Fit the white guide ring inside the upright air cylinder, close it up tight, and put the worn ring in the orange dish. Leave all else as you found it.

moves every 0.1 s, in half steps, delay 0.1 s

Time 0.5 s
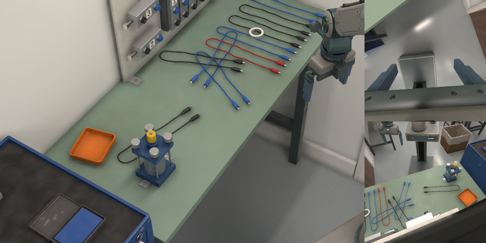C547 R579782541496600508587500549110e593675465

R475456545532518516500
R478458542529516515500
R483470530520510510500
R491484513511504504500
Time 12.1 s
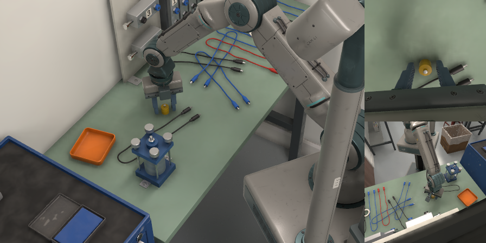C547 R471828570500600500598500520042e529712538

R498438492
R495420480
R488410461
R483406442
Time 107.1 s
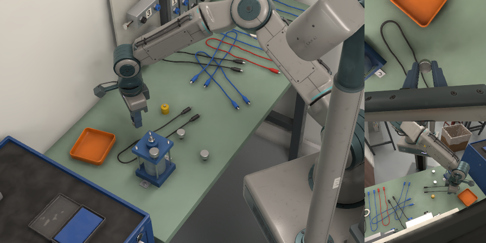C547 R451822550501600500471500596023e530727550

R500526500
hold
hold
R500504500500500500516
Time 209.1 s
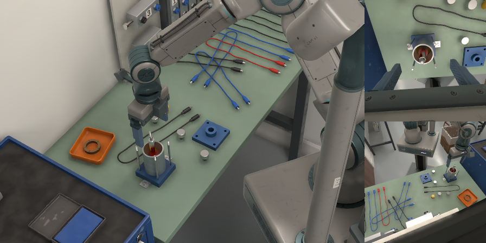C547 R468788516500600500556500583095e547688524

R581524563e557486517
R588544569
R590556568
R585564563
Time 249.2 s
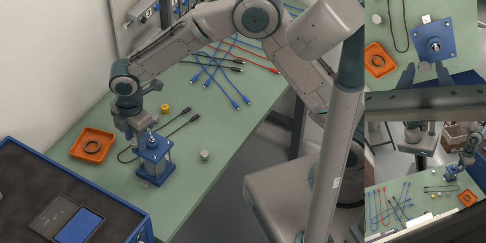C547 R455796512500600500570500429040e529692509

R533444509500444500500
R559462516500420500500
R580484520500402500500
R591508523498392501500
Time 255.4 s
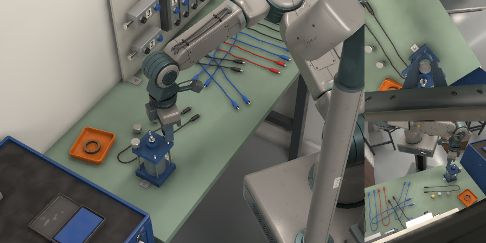C547 R475796515500600500534500406023e549723560

R500502500500596500500e504470485
R500500500500622500500
R500500500500628500500e504452471
R500500500500628500500
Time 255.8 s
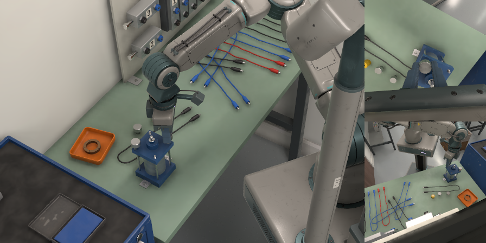C547 R475797515500600500470500405023e550716556

R500500500502628499500
R500502500502628499500e500452462
R500502500500630500500
R500502500502628499500
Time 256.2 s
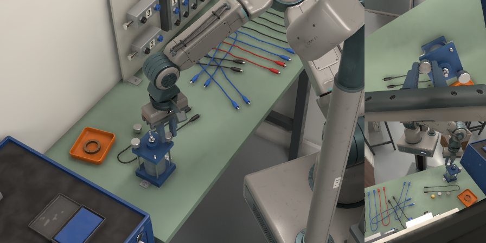C547 R475797515499600500407499464023e550706549

R500502500501628497500e494454454
R500502500501628497500
R502502499499628498500
R502502499499628498500e492462451
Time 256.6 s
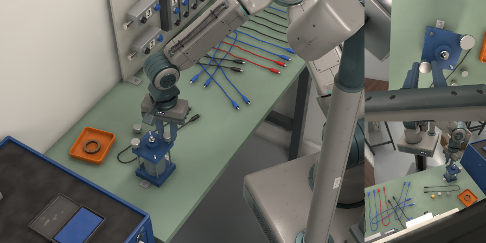C547 R475797515499600500414499550023e550696539

R502502499501628497500
R502502499501628497500
R502502499499628498500e488474452
R502502499499628498500
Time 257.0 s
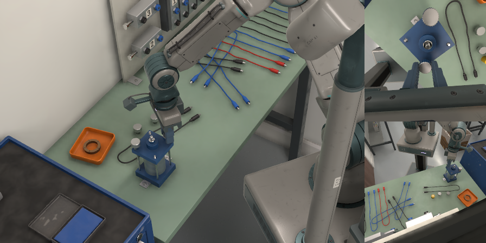C547 R475797515499600500485500599023e548690528

R502502499499628498500
R502502499499628498500
R502502499499628498500e489488463
R502502499499628498500
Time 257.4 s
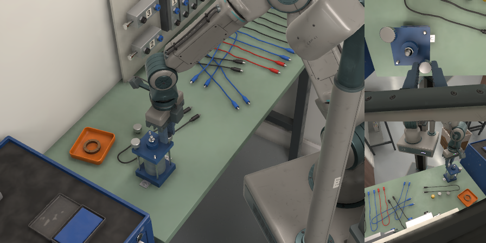C547 R475797516499600500568500573023e546685519

R502502499499628498500
R502502499499628498500
R502502499499628498500
R502502499500628500500
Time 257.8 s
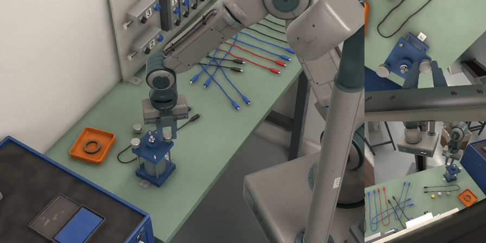C547 R475797516500600500600500492023e544683511

R502502499500620500500e490496474
R500502500499578498500
R500502500499532498500
hold
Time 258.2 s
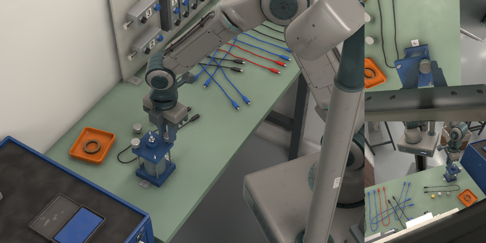C547 R475797515499600500573500431023e543682507

hold
R502502499500450500511
R502502499500400500500
R500502500500372500500
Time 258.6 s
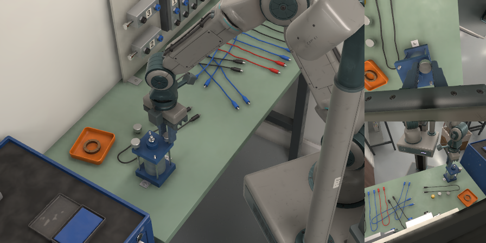C547 R475797515499600500579501438035e543682507

R500500500500370500500
R500500500500372500500e509514542
R500498500500372500500
R500498500500372500500
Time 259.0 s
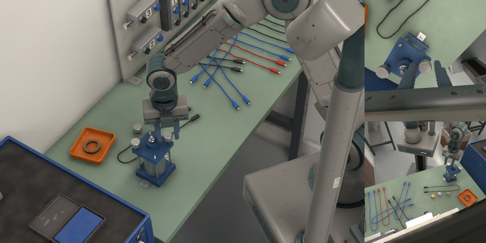C547 R475797515500600500594500533034e545685517

R500500500500372500500
R500500500500372500500e510520549
R501500502500372500500
R500500500498372501500
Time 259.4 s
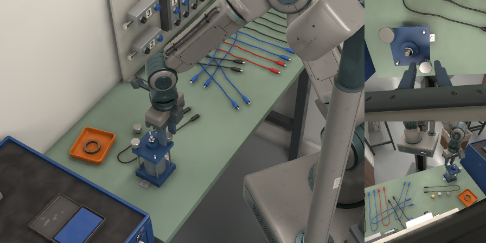C547 R475797515500600500533500595034e547689526

R500500500500372500500
R500500500500372500500e508532554
R500500500500372500500
R500500500500372500500
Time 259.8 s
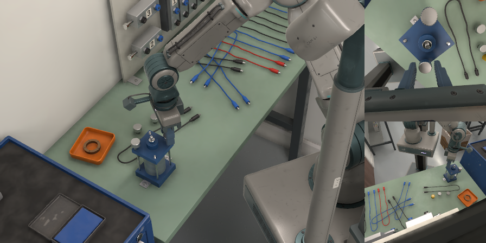C547 R475797515500600500456500590034e548693533

R500500500500372500500
R500500500500372500500e507546552
R501500502498372501500
R501500502498372501500
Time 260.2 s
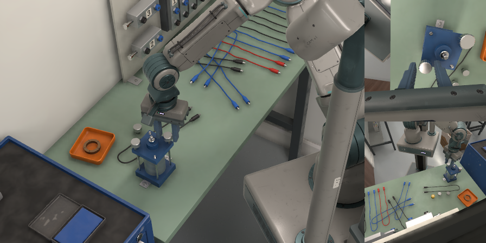C547 R475797515500600500401500511034e550704546

R500498500500372500500
R499500498500372500500e499550540
R500500500500372500500
R503500501498372501500e500554538
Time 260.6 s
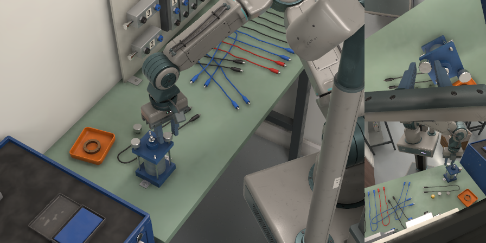C547 R475797515500600500430500429034e550713554

R502500499500372500500
R500502500500372500500
R499500498500380500500e496546524
R500500500498422501500
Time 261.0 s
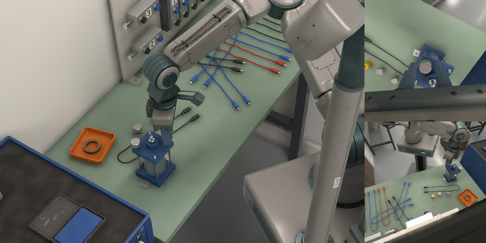C547 R475797515500600500511500401034e549723560

R501500502498468501500
hold
hold
hold
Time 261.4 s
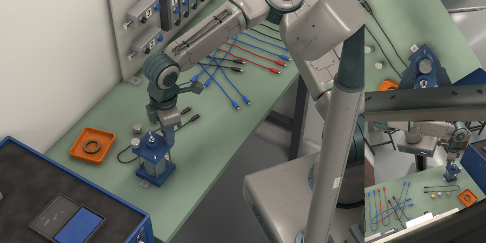C547 R475797516500600499535500406034e550725561

R500500500502550499466
R502500499502600499500e501462479
R501500497502626499500
R500500500500628500500
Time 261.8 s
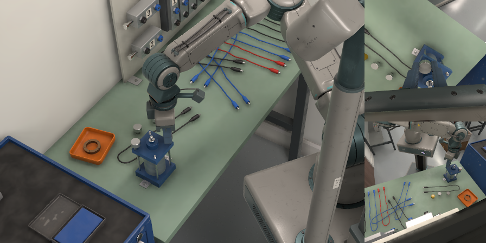C547 R475797515500600500492500400023e550721559

R500500500502628499500e502448468
R500500500502628499500
R500500500502628499500e498452463
R500500500502630499500
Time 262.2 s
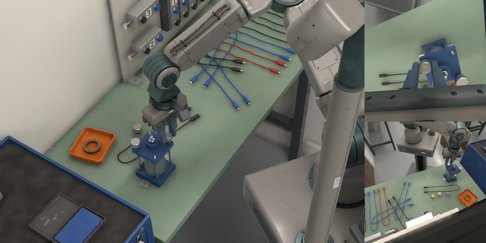C547 R475797515500600500411500454023e550709551

R500500500502630499500
R501500502502628499500e496454453
R501500502501628497500
R501500502501628497500
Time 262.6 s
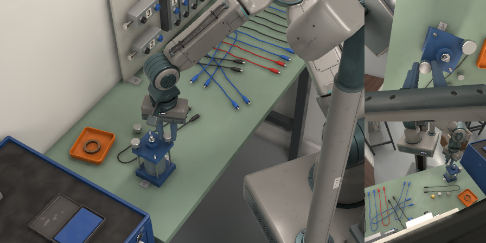C547 R475797515499600500405499530023e550701544

R503500501501628497500
R503500501501628497500e492466451
R502500499501628497500
R502500499499628498500
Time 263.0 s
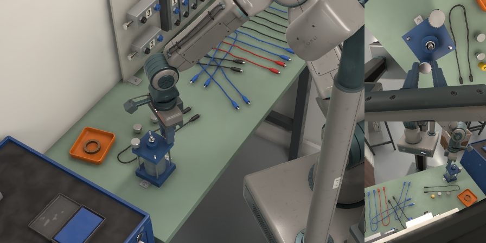C547 R475797515499600500475500597023e548692531

R502500499499628498500
R502500499499628498500e490478456
R502500499499628498500
R502500499499628498500
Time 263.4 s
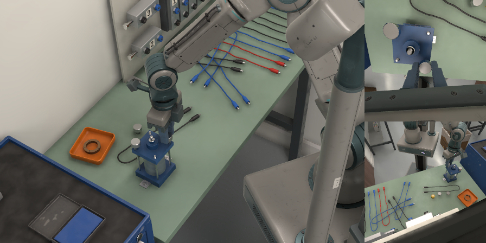C547 R475797516499600500560500580023e546687521

R502500499499628498500
R502500499499628498500e490488465
R502500499500628500500
R502502499500628500500
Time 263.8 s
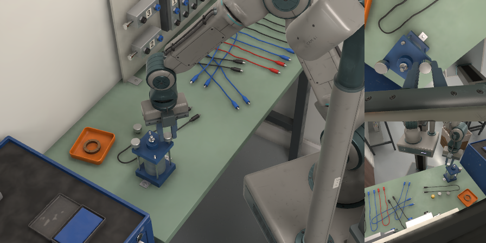C547 R475797516499600500600501503023e544684513

R501502497501628497500
R501502497499620498500
R501500497500578500500e496498486
R499500498500532500500
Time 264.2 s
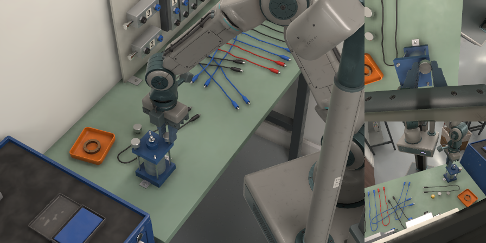C547 R475797516499600500574501432023e543682507

hold
hold
R499500498500450500511
R499500498500400500500
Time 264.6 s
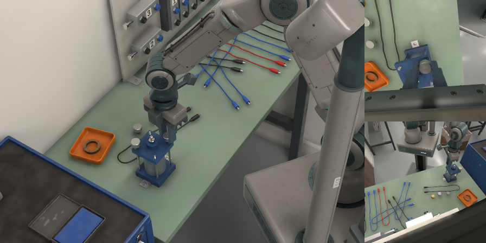C547 R475797515499600500579501438034e543683508

R501500502500372500500
R501500502499370498500
R500500500499372498500
R500500500498372501500e512514543
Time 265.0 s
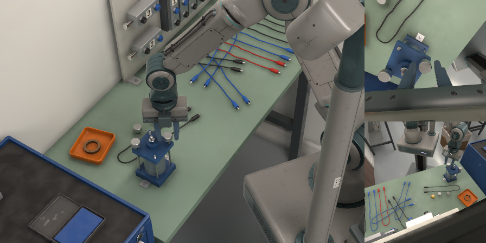C547 R475797515500600500597500523034e544684514

R502500499498372501500
R501500502498372501500
R500500500500372500500e509520547
R500500500500372500500
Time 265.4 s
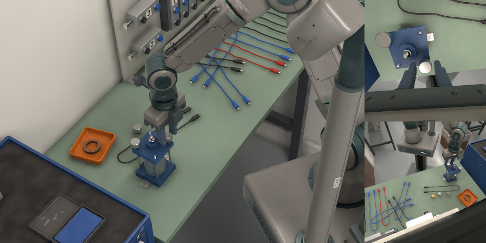C547 R475797515500600500543500590034e547688523

R500500500500372500500
R500500500498372501500
R500500500498372501500e511532555
R501500502500372500500
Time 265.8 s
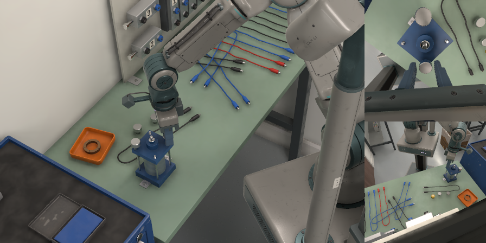C547 R475797515500600500456500590034e548693534

R500500500501372502500
R500500500500372500500e507542552
R502500499500372500500
R501500502500372500500
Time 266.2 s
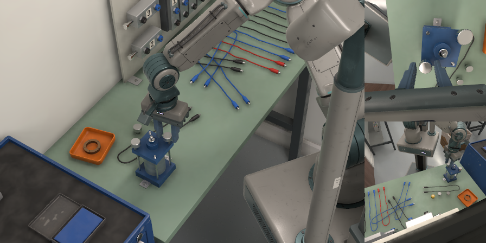C547 R475797516500600500402500522034e550701544

R500500500498372501500e504548547
R500500500498372501500
R500502500500372500500e500554542
R502500499500372500500
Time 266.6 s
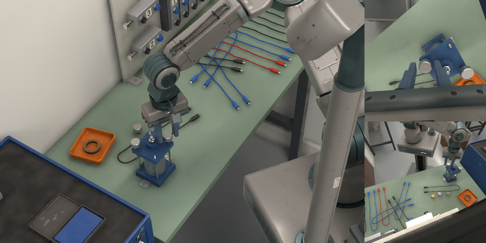C547 R475797515500600500422500437034e550711553

R500500500500372500500
R501500502500372500500e499548531
R500500500500372500500
R499500498498380501500
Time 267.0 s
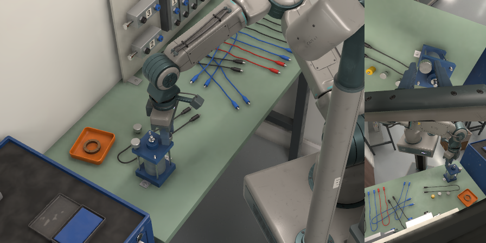C547 R475797516500600500500500400034e550721559

R500500500498422501500e499530516
R500500500500468500500
hold
hold
